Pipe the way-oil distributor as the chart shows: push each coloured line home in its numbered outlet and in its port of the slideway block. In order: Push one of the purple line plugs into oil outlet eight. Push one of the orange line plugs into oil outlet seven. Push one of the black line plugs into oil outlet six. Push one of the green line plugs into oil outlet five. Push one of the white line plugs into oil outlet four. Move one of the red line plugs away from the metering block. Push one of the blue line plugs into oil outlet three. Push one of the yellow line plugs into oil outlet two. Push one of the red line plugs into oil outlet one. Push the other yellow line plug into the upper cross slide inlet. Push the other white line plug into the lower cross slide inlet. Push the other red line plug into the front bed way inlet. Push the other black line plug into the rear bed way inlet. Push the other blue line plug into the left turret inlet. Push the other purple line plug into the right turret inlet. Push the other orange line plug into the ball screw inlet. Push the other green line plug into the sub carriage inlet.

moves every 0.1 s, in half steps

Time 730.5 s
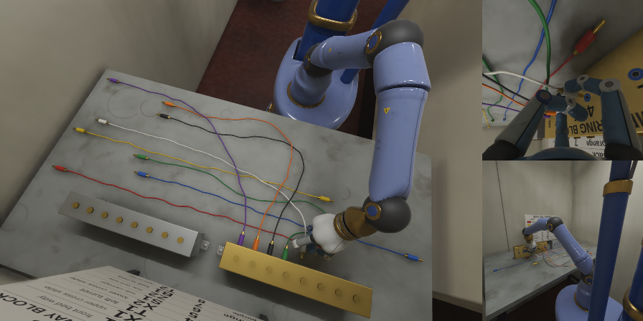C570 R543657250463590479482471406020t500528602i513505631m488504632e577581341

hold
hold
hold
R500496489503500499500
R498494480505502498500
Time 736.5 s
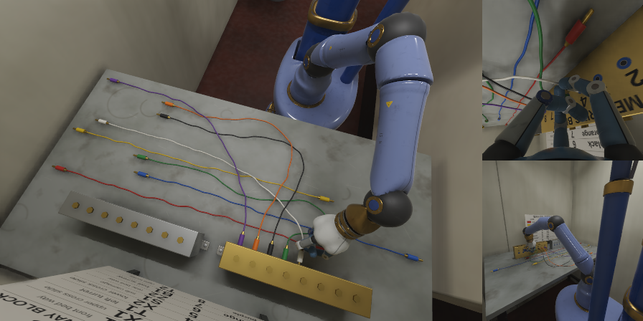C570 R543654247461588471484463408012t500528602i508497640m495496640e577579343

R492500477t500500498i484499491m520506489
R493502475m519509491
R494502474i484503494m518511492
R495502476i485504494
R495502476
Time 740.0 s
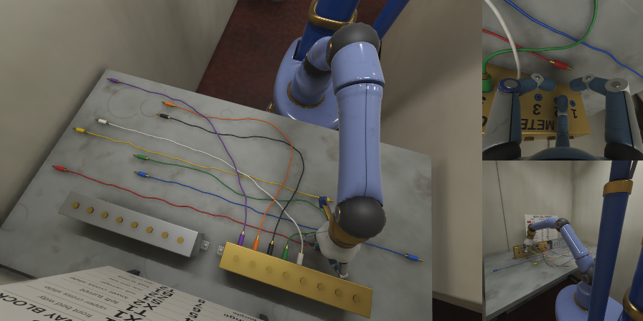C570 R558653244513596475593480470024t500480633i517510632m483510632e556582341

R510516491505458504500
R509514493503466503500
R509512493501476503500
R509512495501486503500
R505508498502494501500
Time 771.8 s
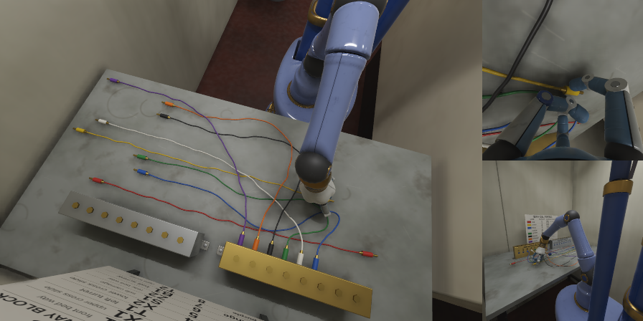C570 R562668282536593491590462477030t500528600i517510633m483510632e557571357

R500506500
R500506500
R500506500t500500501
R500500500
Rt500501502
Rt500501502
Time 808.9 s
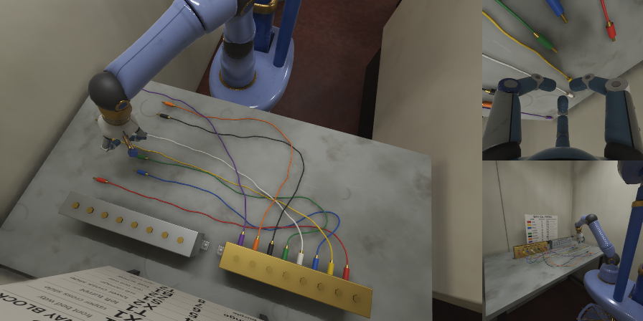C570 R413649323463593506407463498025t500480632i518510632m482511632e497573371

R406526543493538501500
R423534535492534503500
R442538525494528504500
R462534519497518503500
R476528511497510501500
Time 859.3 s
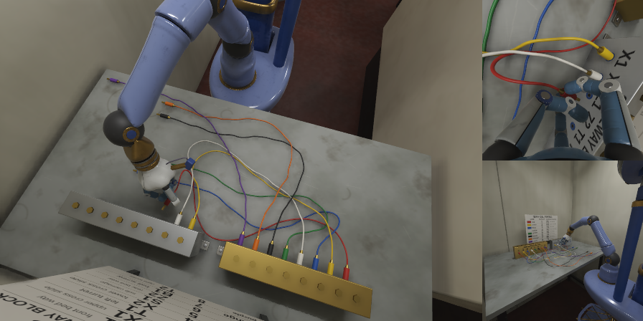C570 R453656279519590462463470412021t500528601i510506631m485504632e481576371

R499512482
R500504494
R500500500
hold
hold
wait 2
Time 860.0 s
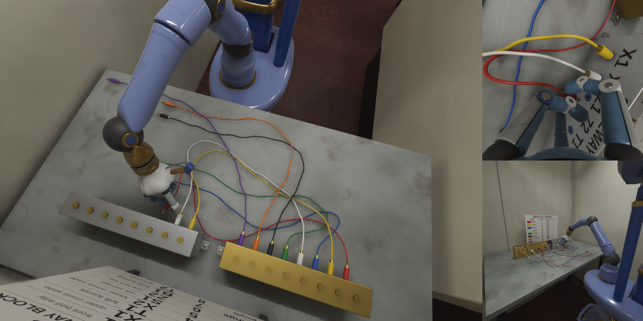C570 R453657277519590462463470412021t500528601i510506631m485504632e480577368

R503496493502500501500
R508492486
R511492485503500499500
R508492486503500499500
R502498490
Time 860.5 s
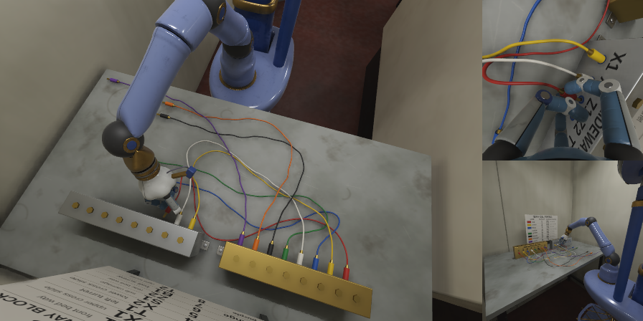C570 R455656274520591463463472411021t500528601i510506631m485504632e481579366

R497504492
R494504493500500500500
R495504496
R495504496
R495504496
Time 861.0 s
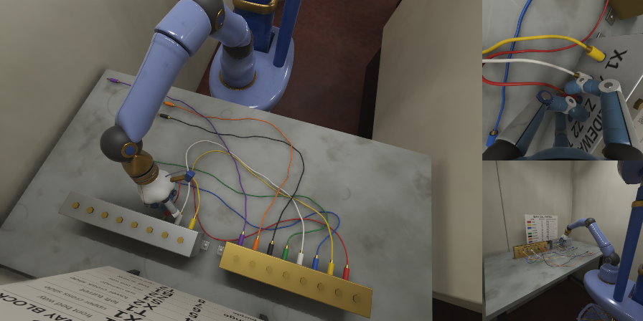C570 R454657272520591464464473411021t500528601i510505631m485504632e480581364

R493504497495502502500
R490500498492502503500
R488498497492502503500
R489500495490504502500
R493500495490504502500
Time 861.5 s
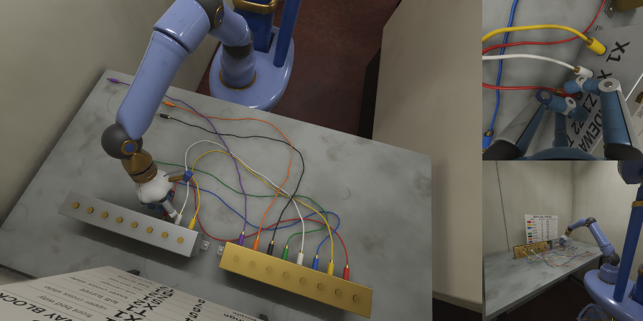C570 R452657271517590459463467413020t500528601i511504630m486503631e479579366

R496500494492504503500
R497500492495502502500
R499500493
R498500495
hold
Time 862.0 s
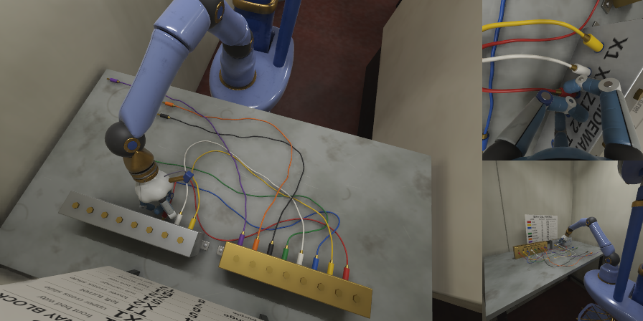C570 R451657270515587454462462416020t500528601i511503630m486502630e480579367

hold
Rt500500499i508504503m492504503
Ri509506505m491507505
Rt500500501i509509506m492511506
Ri506507505m496508505
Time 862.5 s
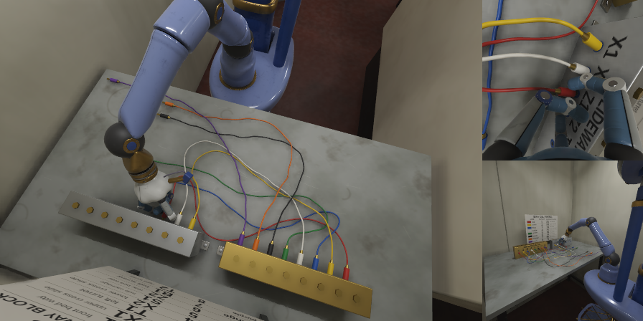C570 R451657269515587454462462416031t500528601i518508634m479508635e479579367

Rt500500501i498501503m504501503
Rt500500498i495497502m506498502
Rt500499497i495497502m506497502
Ri497498502m504498502
Ri499500503m501499503
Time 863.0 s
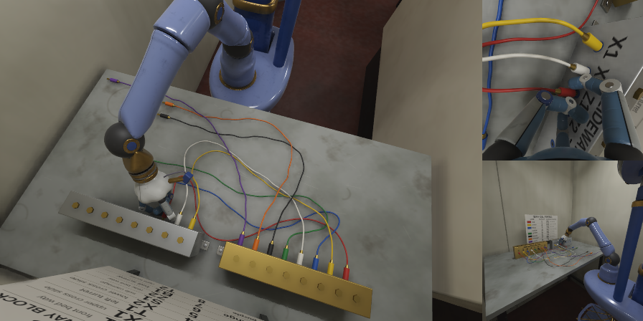C570 R451657270515587454462462416027t500528599i516509638m484509639e479579367

Ri500500503m500500503
Rt500500501i501501503m498501503
Rt500501501i502501503m498502503
R501498503t500501503i505503504m496503504
R504490521t500501503i505503504m496503504
R505482539501498498500
R505482535
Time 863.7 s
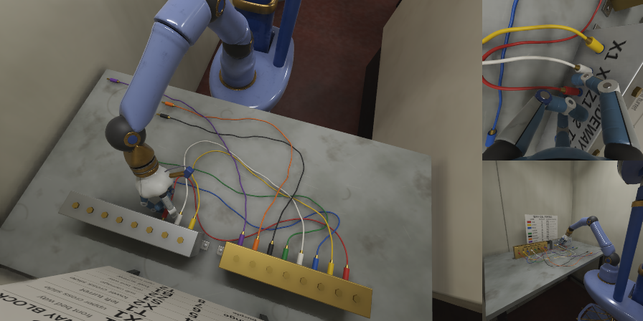C570 R452655274516587454462462416035t500528602i521512646m479512646e480576370

R502490516
R500498504
hold
hold
hold
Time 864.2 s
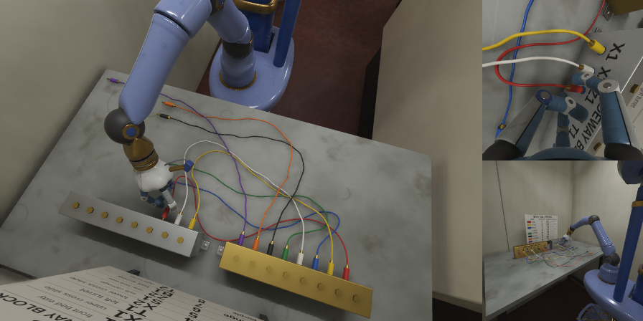C570 R452654276516588454462463415036t500528603i522512646m479513646e481575372

Ri491495501m509495501
Ri485491495m515491494
Ri484491494m516491493
Ri483490491m517490491
Ri486492492m514492492
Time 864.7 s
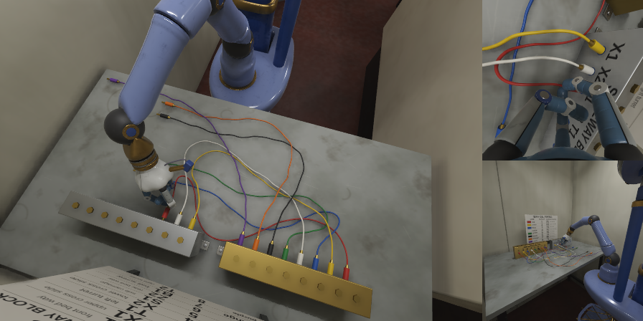C570 R452654276516588454462463415014t500528603i507504642m492504642e481575372

Ri486492491m514492492
Ri484493488m514494491
Rm514494491
hold
Rt500500499i484494489m514495491
Rt500500498m514495491
Rm514494491
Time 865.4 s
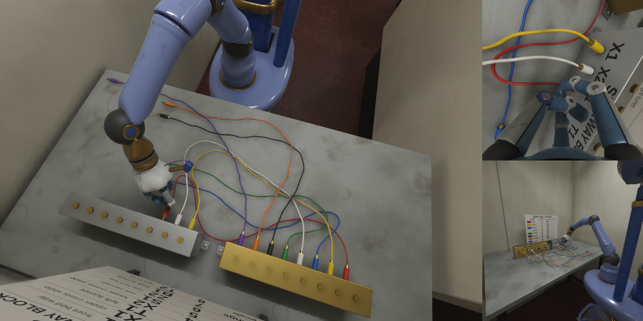C570 R452654276516587454462463415011t500528602i506500641m494499641e481575372

Ri485494489
R500500496
R496500488e504510484
R494500482e503512482
R496500479t500500502
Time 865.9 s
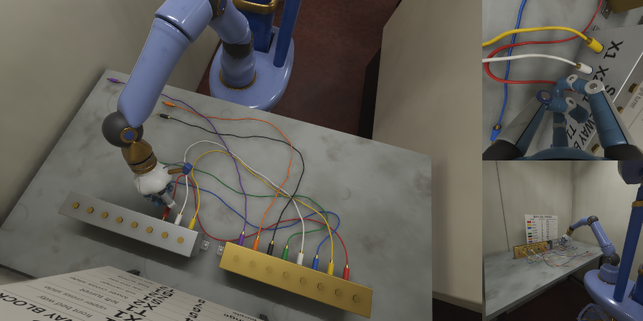C570 R451654274516588455462463415015t500528601i507494640m494494640e481576369

R493500480i485500492m513501494
R494500478i486503493m512503495
R494500478t500500499i487505495m511506497
R494500478t500500498i488507496
R494502478i488508497m510510499
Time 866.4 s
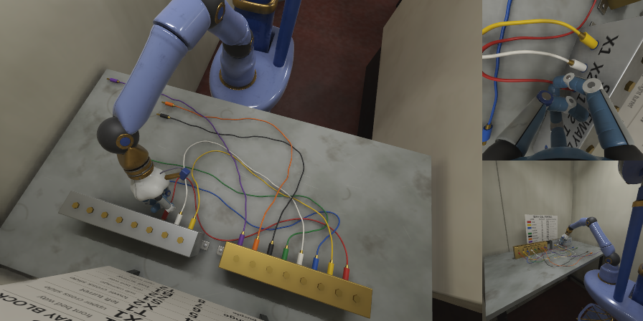C570 R450654270517588455462464415021t500528601i507488638m494487637e480579366

R497502481
R499502482
R498502484
hold
hold
R502502496t500475528i498516495m501517496
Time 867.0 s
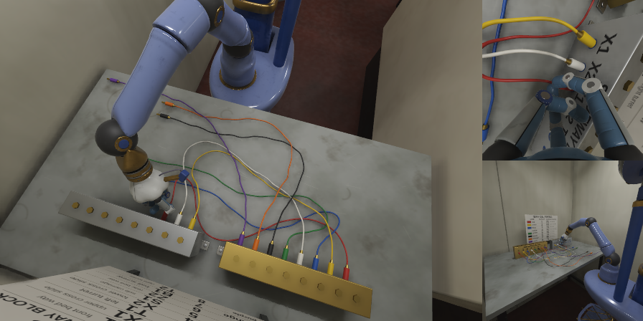C570 R450654270517588455462464415023t500528601i507487637m494485636e479580365

R505502509t500465530i504521493m495523494
R507502518t500463526i510525492m488527493
R506496522t500471511i514521491m487524494
R505488519i506508498m492511498
R504476517t500488502i503500503m497501502
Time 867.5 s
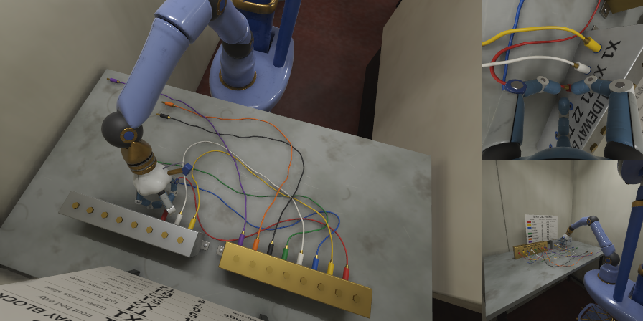C570 R451654274516587454462463415021t500488631i517513628m483513629e481576370

R505464519i499496505m501496504
R504454526502504501500t500497501m503496503
R500454546503518503500
R495462568504536506500
R489478582506548507500
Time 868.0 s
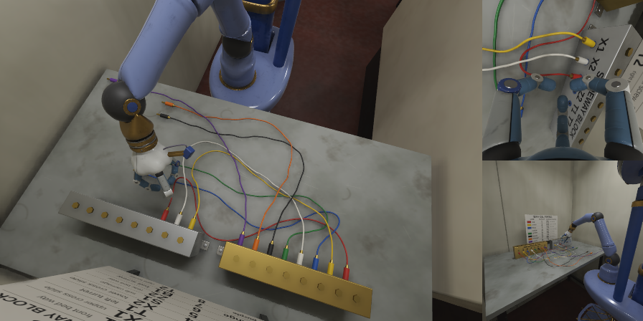C570 R451643285508588454452463421024t500480633i518510632m483510633e487568382

R484496591508554508500
R480510594508556508500
R479514591510556508500
R476516592512556507500
R477516590513556505500
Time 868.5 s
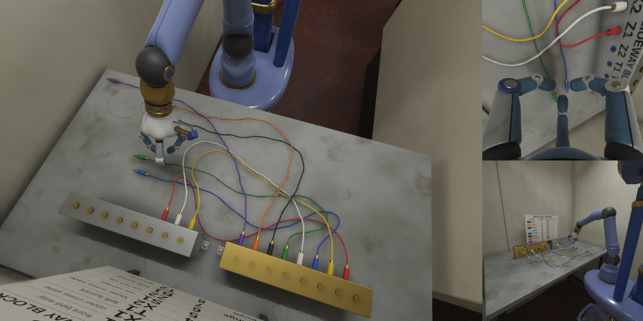C570 R446644310480591463421463452024t500480633i517510632m483510633e494561401

R477516590511556505500
R475518589511558505500
R475518589514558504500
R476522588514556502500
R478526584513554501500
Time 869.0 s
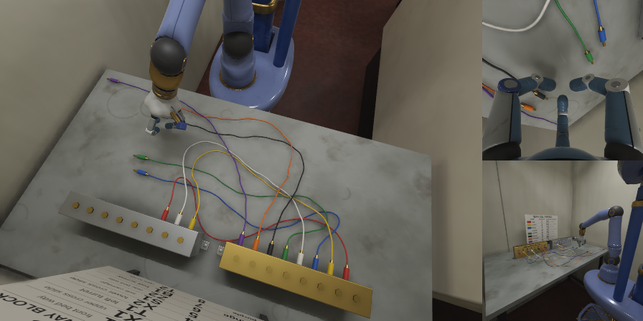C570 R439649335464592487407463494024t500480633i517510632m483510633e495560411

R479532576513550501500
R483536560511544500500
R488538545509538499500
R491534533507526499500
R493528521505516498500
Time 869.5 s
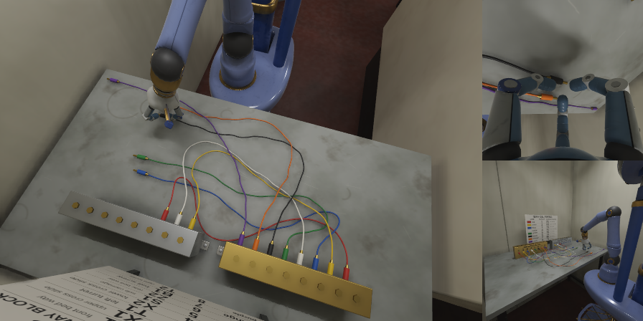C570 R435658350463593507410463524024t500480633i517510632m483510633e494560407

R497516512
hold
hold
hold
Rt500506503
Rt500512504
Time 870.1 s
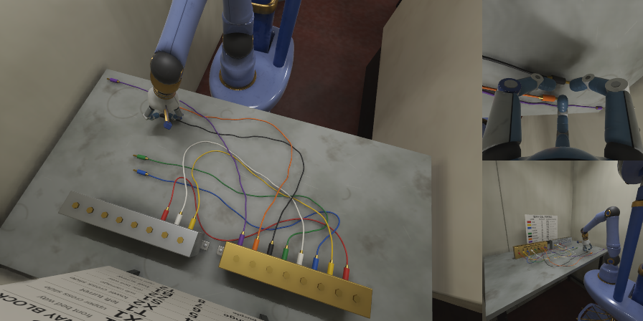C570 R435661352464593510411463528023t500481633i517510632m483510633e494561405

Rt500518497
Rt500523487
Rt500522485
Rt500520483
Rt500518482
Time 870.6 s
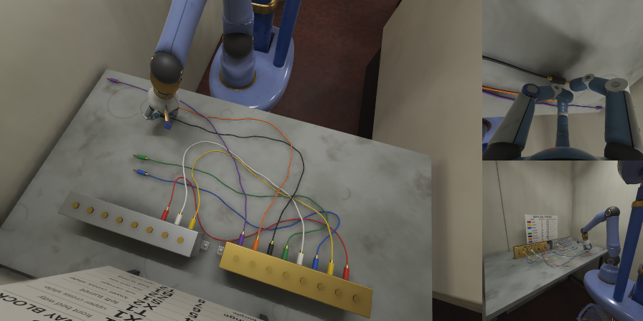C570 R435661352464593510411463528018t500511621i517510632m483510633e494561405

Rt500516481
Rt500511486
Rt500506492
hold
hold
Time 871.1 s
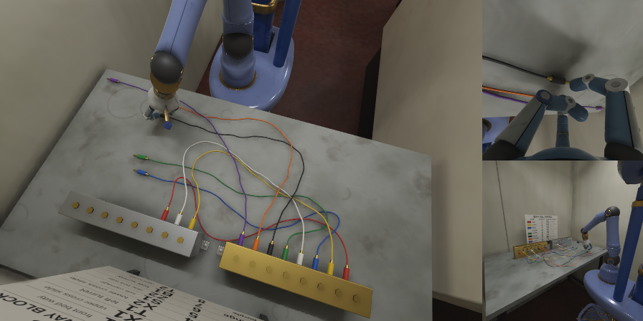C570 R435661352464593510411463528029t500528602i517510632m483510633e494561405

R501502498t500500499
R504506500
R506508500t500500501
R508508501
R507508499
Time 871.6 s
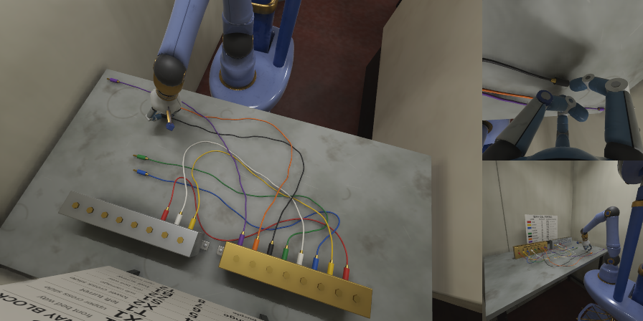C570 R436662352464593510411463528029t500528602i517510632m483510633e494561405

R506508500502502501500t500500498
R506508500t500500497
R506508500
R506510500
R504510502
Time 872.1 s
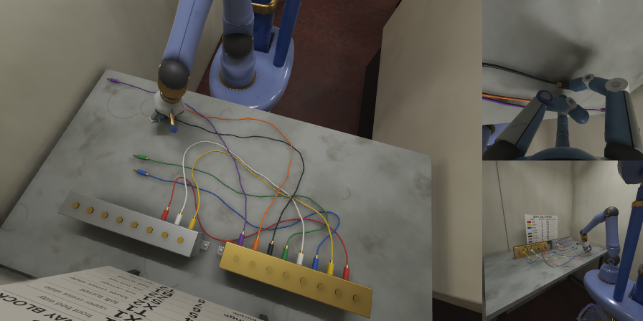C570 R438665352464593511412462528029t500528599i517510632m483510633e494561403

R502510501t500500501
R500510500t500500502
R501510498
R502508501t500500502
R502508501
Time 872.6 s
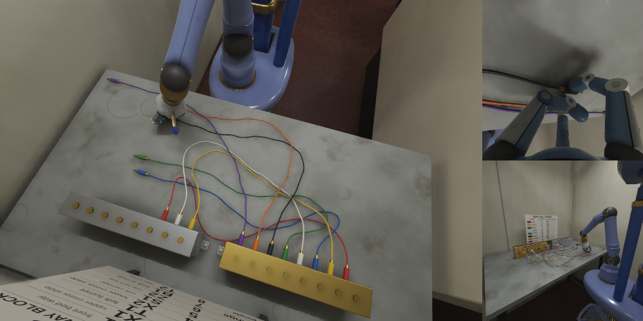C570 R438668352464593511412462528029t500528602i517510632m483510633e494561401

R500506500t500500498
R498506499t500499497
R500506500
R500506500
R500506500
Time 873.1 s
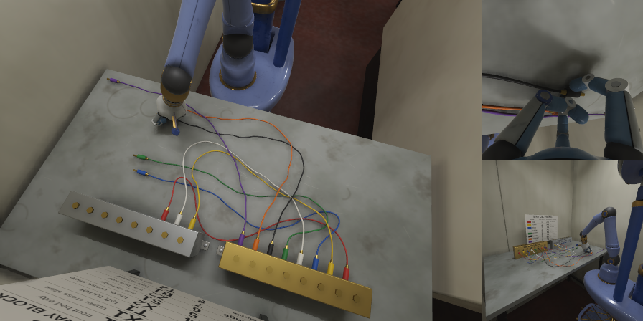C570 R438669352464593511412462528029t500527599i517510632m483510632e494561400

R500500500t500500501
Rt500501501
Rt500501502
Rt500501502
hold
Rt500500498
Rt500499497
R500498500t500499498
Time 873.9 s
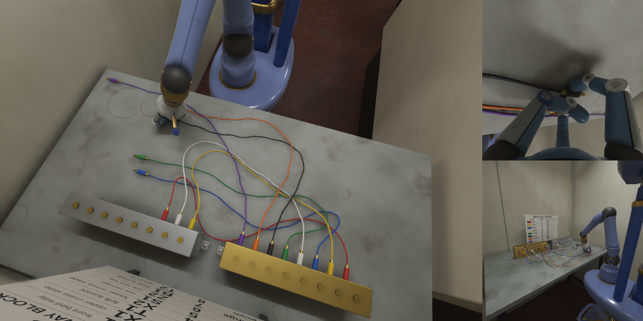C570 R438669352464593511412462528030t500528600i517510632m483510632e494561400

hold
R500498500
Rt500500501
hold
Rt500501502
Rt500501502i495497501m505497501
Ri495497502
Rt500500498i492495495m509495495
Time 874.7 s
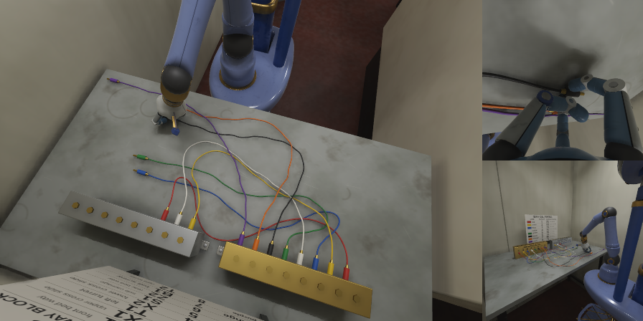C570 R438669352464593511412462528027t500528601i516509633m485509633e494561400

Ri490494493m510494493
Rt500499498
Ri492497496m508498496
Ri492499496
Rt500500501i492500497
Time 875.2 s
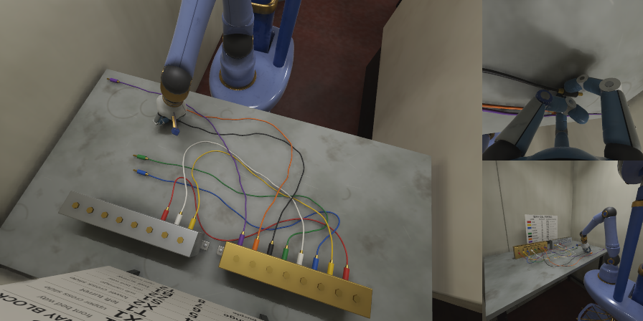C570 R438669352464593511412462528020t500527599i513504631m488504631e494561400

hold
hold
R500482500500498500500
R500464500500494500500
R502452496496482500500
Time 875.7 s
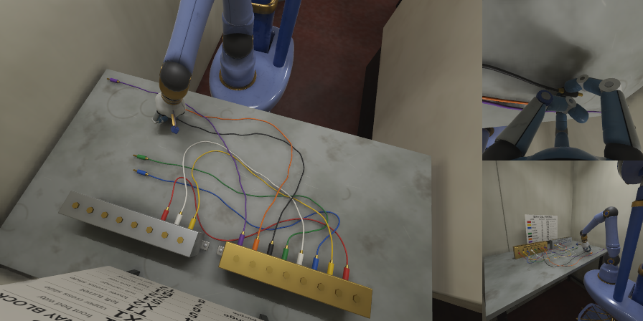C570 R438666352464593511411462527020t500528600i513505632m488504631e494561404

R501448487494470500500
R502448468492458499500
R506454444490450498500
R509472428490448498500
R507488421490448498500
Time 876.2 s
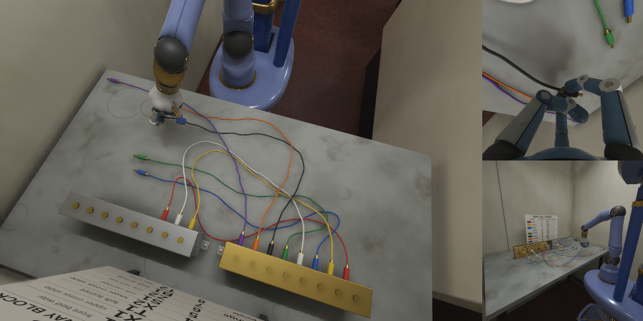C570 R439653340465593489407464493020t500528600i512505632m488504632e494560413

R506498418489446495500
R506500418490446494500
R506500418490446494500
R507500416490446494500
R507498416490448492500
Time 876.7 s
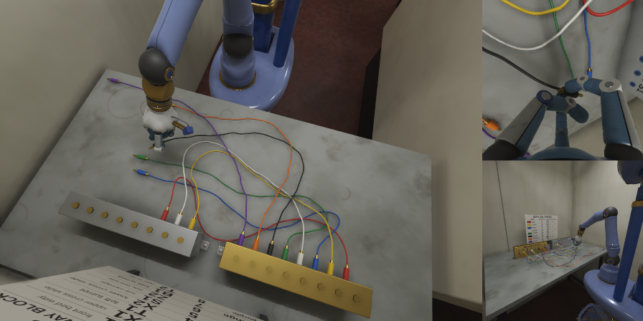C570 R442653320479593470417467455020t500528600i512505632m488504631e494561400

R507500416491446490500
R507500416491446490500
R506500418493448491500
R505502420496448490500
R503506425496452490500
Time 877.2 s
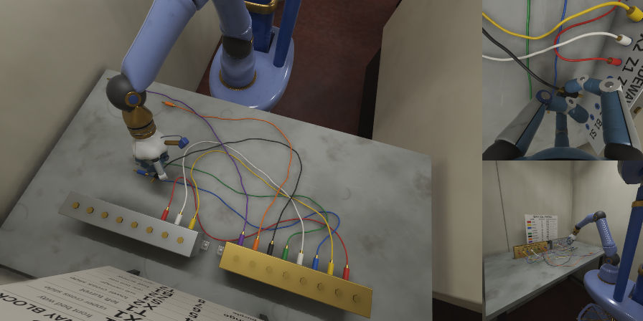C570 R444653295508592461449470419020t500528600i512505632m488504631e486568381

R500510433495464491500
R499514441496478494500
R496518453499490497500
R494516467
R496510483498500499500
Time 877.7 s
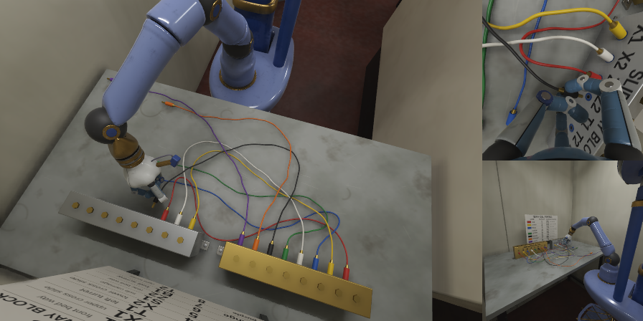C570 R444656281519591463464471411020t500528600i512505632m488504632e478578368

hold
hold
hold
hold
hold
hold
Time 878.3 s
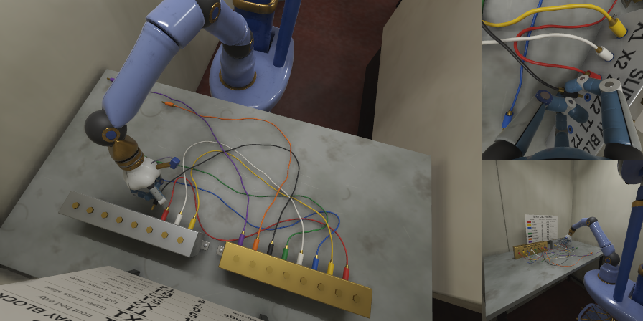C570 R444657280519590462464470412020t500528600i512505632m488504632e478578368

R498496488
R496494479503500499500
R494498482
R496502490
R496504494
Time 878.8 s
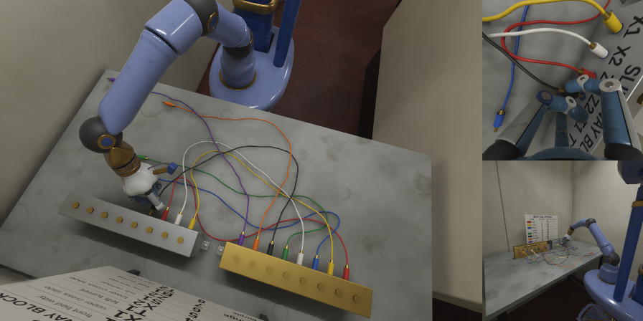C570 R443657276520591463464472411020t500528600i512505632m488504632e476581365

R496506494
R495506496
R495504496
R495500496496502500500
R496498494493502501500
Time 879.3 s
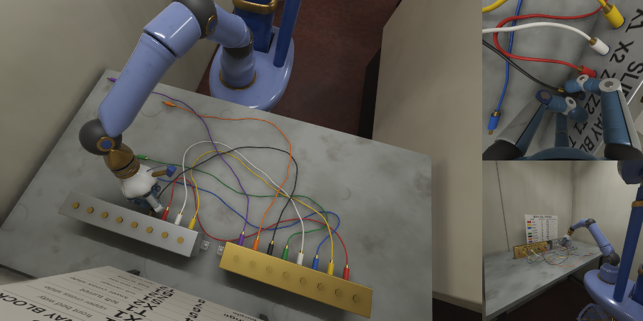C570 R442658275519590461463470412020t500528600i512504632m488504631e476582364

R496496494492502503500
R496498494492504503500
R499498493492504503500
R499498493493502501500
R497500492496502500500
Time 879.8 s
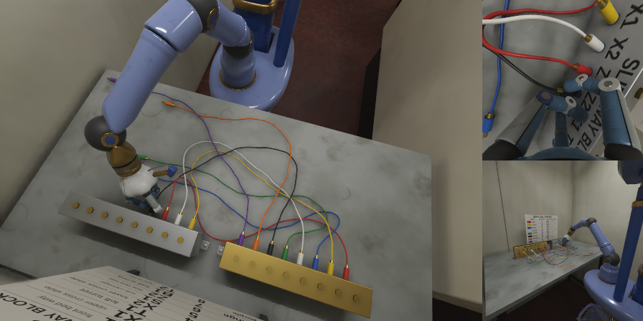C570 R441657274516588455462463415019t500528600i513503631m488503631e476580366

R497500492
hold
hold
hold
Ri506503499m494503499
Rt500500501i509508506m491508506
